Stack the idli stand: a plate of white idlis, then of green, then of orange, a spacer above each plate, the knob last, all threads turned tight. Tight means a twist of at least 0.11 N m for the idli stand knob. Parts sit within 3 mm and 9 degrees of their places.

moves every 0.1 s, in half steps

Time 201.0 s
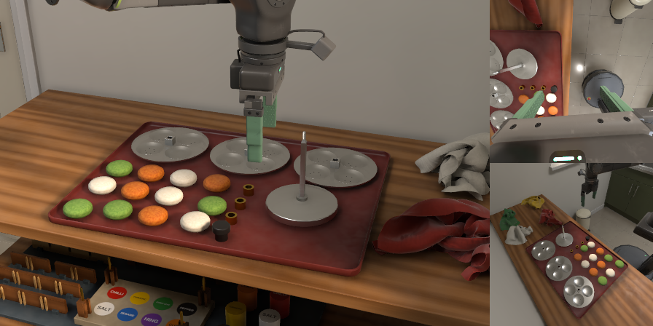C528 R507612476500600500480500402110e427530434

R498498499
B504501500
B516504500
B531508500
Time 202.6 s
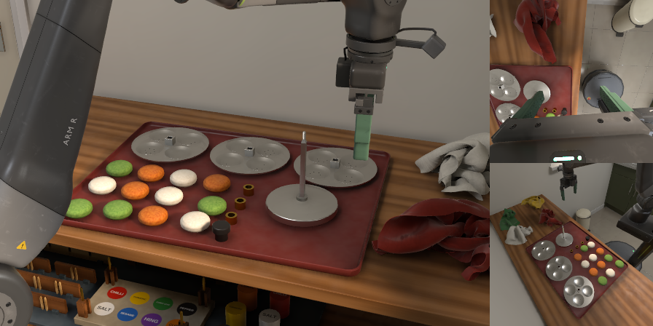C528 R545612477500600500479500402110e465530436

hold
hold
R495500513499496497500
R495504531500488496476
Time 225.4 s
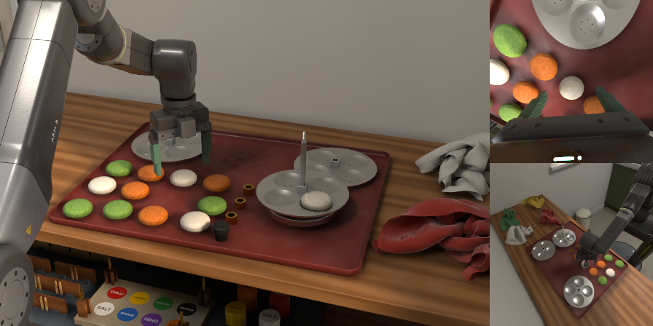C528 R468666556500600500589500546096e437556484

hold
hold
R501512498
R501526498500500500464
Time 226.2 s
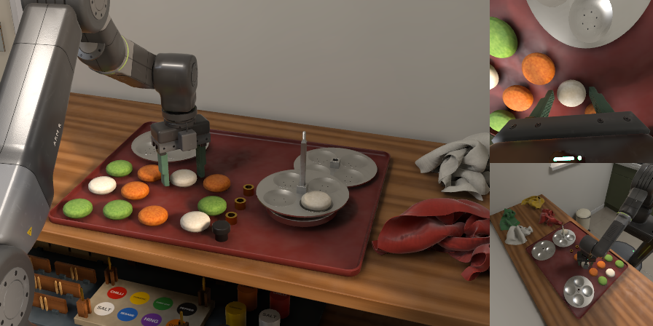C528 R468673555500600500589500546061e438559487

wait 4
R501498498500500500497
R501498498500500500496
hold
hold
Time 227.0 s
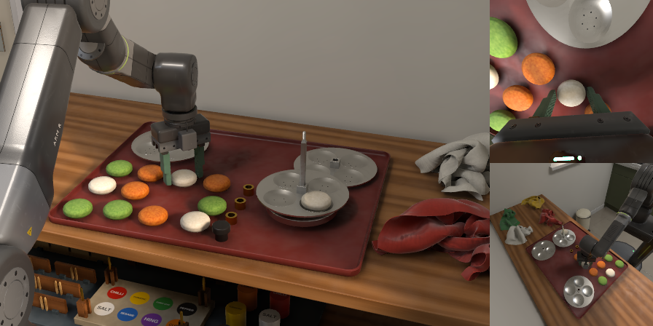C528 R468673555500600500589500546056e438559487

hold
R501498498500500500497
hold
hold
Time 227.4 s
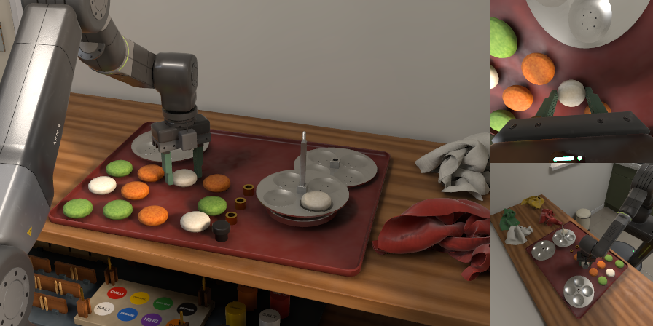C528 R468673555500600500589500546054e438559487

R499490497
R499476497500500500497
R505464496500500500496
R517458493500500500508
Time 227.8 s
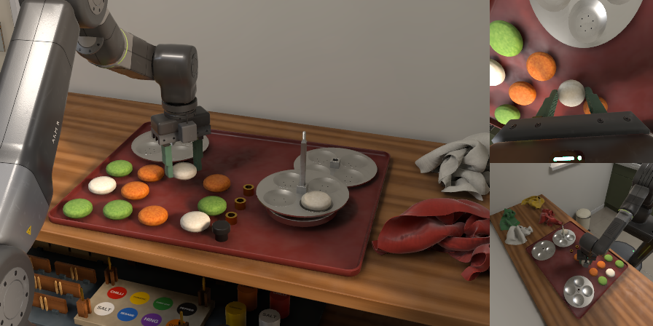C528 R469667555500600500589500546052e437557485

R541460488
R570470479
R589480473
R597484471
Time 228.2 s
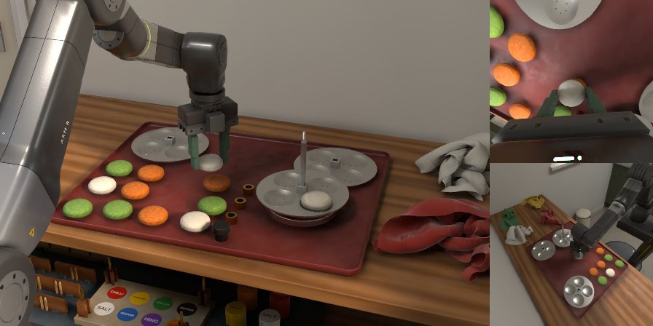C528 R485661551500600500589500546053e445555481

R597488471
R597488471
R596490470
R597492471
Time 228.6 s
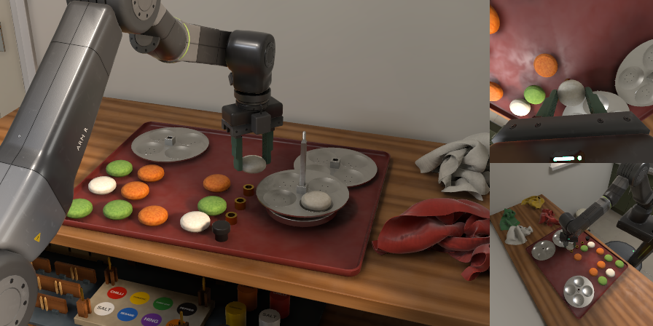C528 R506659544500600500589500546053e456557479

R592498472
R579504475
R555514482
R525522491
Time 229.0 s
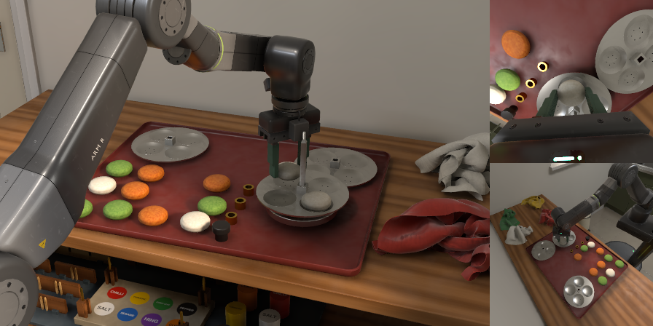C528 R522661540500600500589501546053e466561478

R505520496
hold
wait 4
R498498499
hold
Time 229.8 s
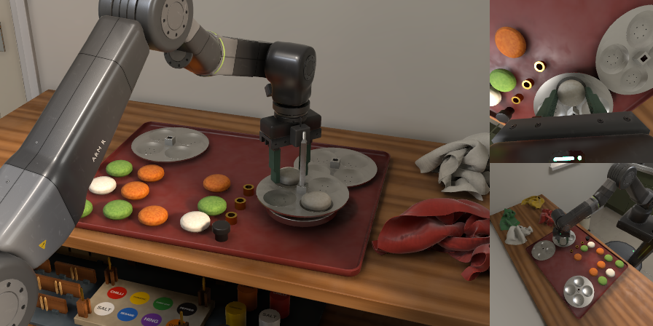C528 R522663540500600500589500546053e466563478

R496498500
hold
R498498499
hold
hold
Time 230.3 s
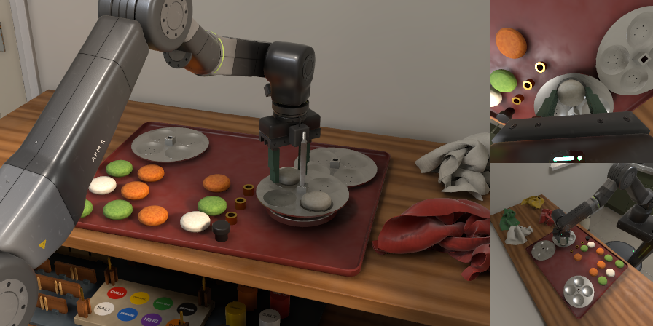C528 R522663540500600500589500546053e466563478

R499502497500498500500
R499504497500498500510
hold
hold
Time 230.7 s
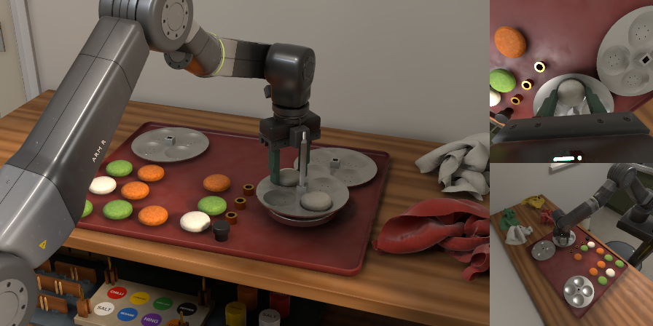C528 R522664540500600500588500547057e466563478

hold
R498496499
R498484499
R493470496500506500500
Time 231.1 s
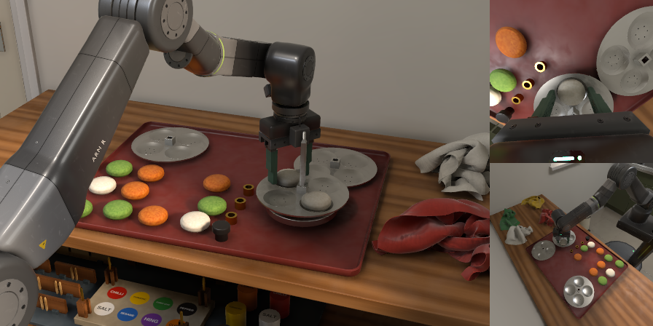C528 R522663540500600499588500547063e466562478

R473466490496520498500
R449470484491536495504
R435480477488550496500
R430490469492560498505
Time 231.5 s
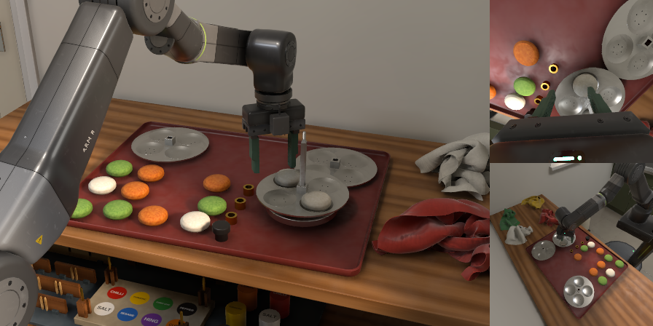C528 R512657537501600494597500522063e460556476

R433496464496564500500
R438500462500566500506
R443504463503566499500
R446506462504564500500
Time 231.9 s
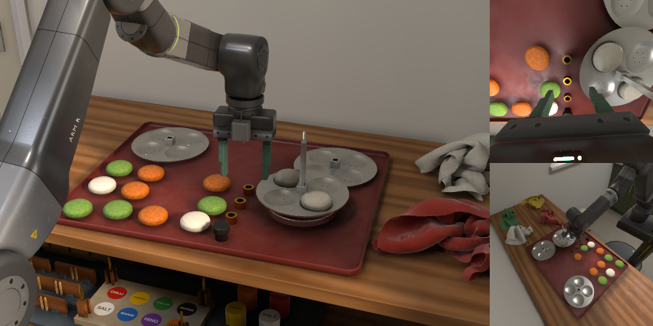C528 R498657529499600494596499473069e453547471

R447506463504564500500
R448506461504566497500
R448508461504566497500
R447510463504564497500
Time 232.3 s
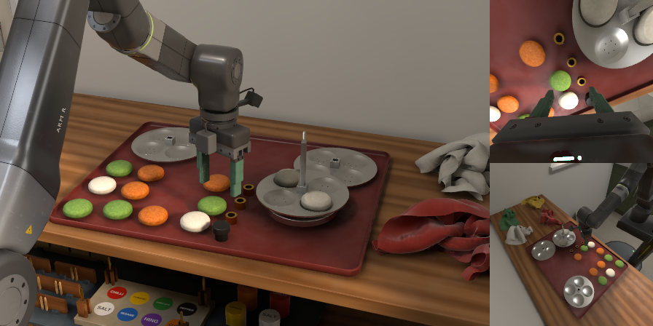C528 R487659521498600498571500430069e447540465

R450514462504562497500
R455520465502558496500
R469526477501540498500
R484526487500520500500
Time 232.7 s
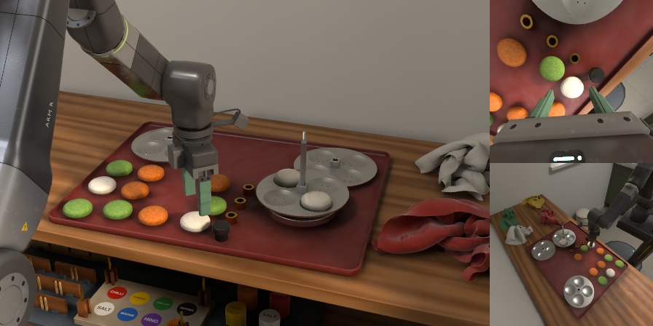C528 R477664514500600500538500407069e442536463

R495516493500508500500
hold
hold
hold
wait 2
